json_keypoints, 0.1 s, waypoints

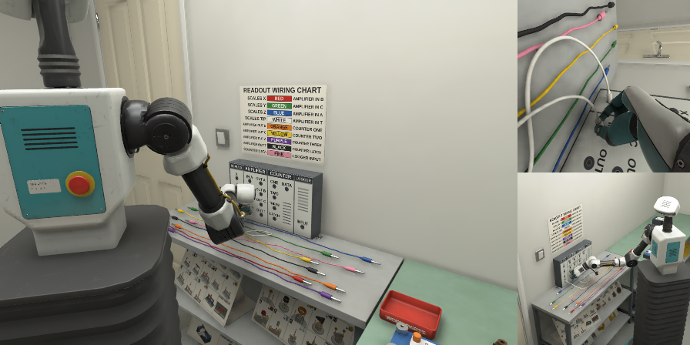R 589 -425 51, 49 -53 -69, 73 68 0, 1, tips 16 36 124, 16 58 125, 7 45 63, -10 43 56, -22 42 51. Base. Camera -671 -257 595, 95 -17 -28, -18 -98 -2
{"arm": {"points": [529.9, -361.3, 134.3, 581.3, -432.0, 51.4, 596.4, -417.9, 51.3], "thumb": [15.7, 36.0, 124.4], "index": [15.7, 58.3, 125.1], "middle": [6.9, 45.1, 62.8], "ring": [-10.1, 43.0, 56.0], "little": [-21.6, 42.1, 51.0]}, "base": [0.0, 0.0, 0.000]}

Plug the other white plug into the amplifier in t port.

{"arm": {"points": [529.5, -359.6, 134.2, 581.1, -430.3, 51.4, 595.9, -416.5, 51.3], "thumb": [15.6, 36.4, 124.7], "index": [15.8, 57.4, 125.2], "middle": [6.9, 45.1, 63.2], "ring": [-10.0, 42.6, 55.6], "little": [-21.2, 42.2, 51.1]}, "base": [-0.8, 0.0, 0.001]}
